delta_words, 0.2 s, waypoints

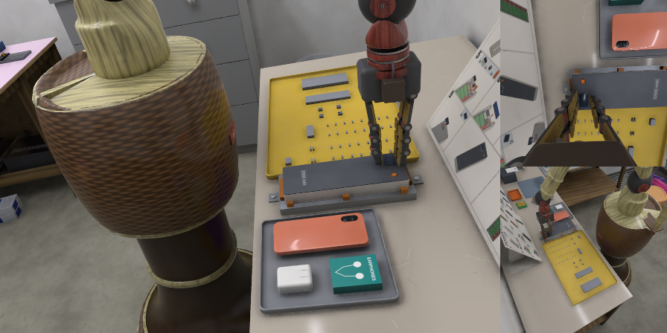R 159 492 665, 0 100 -1, -100 0 4, 25. Camera 1314, -11 58 81, 98 19 0

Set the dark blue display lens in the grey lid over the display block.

R up 6 close 25
